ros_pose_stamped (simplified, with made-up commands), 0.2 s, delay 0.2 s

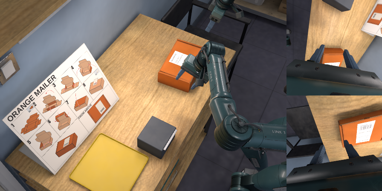R 495 -296 186, 25 -4 -97, 11 99 -1, 60. L 520 55 182, 35 -3 -93, 93 -10 35, 60. Base. Camera 429 838 1143, 19 -56 -81, -95 -32 0
right_pose: {position: {x: 0.4954, y: -0.2961, z: 0.1862}, orientation: {x: 0.053, y: 0.991, z: -0.012, w: 0.125}}
right_gripper: {position: 0.0600}
left_pose: {position: {x: 0.5199, y: 0.0547, z: 0.1821}, orientation: {x: 0.730, y: 0.659, z: 0.124, w: 0.131}}
left_gripper: {position: 0.0604}
base: {forward: 0.0000, left: 0.0000, turn_left: 0.000}

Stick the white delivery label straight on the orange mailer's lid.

finished: true
